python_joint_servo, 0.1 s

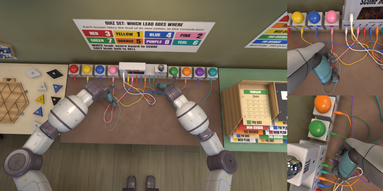R joints 76 30 -60 77 56 -70 146, 897 -97 57, 42 71 -56, -1 -62 -79, 0, tips 25 44 133, 27 68 136, 9 56 78. L joints 100 43 -91 82 89 -74 73, 757 185 98, -49 -45 -75, -66 -36 65, 10, tips 24 -36 133, 26 -80 135, 9 -55 93. Torso joints 492. Base. Camera 558 -4 1236, 22 0 -98, 2 -100 1
right.servo_j([1.334, 0.523, -1.044, 1.339, 0.972, -1.224, 2.554])
right.gripper.move(0.000)
right.move_thumb(0.025, 0.044, 0.133)
right.move_index(0.027, 0.068, 0.136)
right.move_middle(0.009, 0.056, 0.078)
left.servo_j([1.738, 0.753, -1.591, 1.439, 1.548, -1.290, 1.278])
left.gripper.move(0.010)
left.move_thumb(0.024, -0.036, 0.133)
left.move_index(0.026, -0.080, 0.135)
left.move_middle(0.009, -0.055, 0.093)
torso.move(0.492)
base.move(0.000, 0.000, 0.000)

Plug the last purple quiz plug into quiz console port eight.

right.servo_j([1.336, 0.513, -1.045, 1.311, 0.968, -1.203, 2.545])
right.move_thumb(0.028, 0.063, 0.122)
right.move_index(0.032, 0.050, 0.123)
left.servo_j([1.738, 0.753, -1.591, 1.441, 1.547, -1.291, 1.280])
left.gripper.move(0.011)
left.move_index(0.025, -0.080, 0.136)
